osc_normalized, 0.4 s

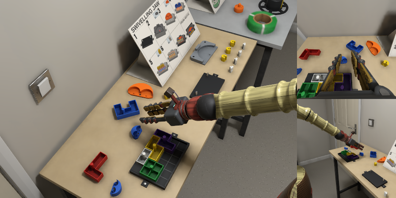R 688 200 113, 76 25 -60, 32 -95 1, 35. Base. Camera 148 651 1014, 50 -43 -75, -69 -72 -5

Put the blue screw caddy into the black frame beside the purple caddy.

[0.092, 0.009, 0.006, 0.003, -0.009, -0.055, 0.31, 0.000, 0.000, 0.000]
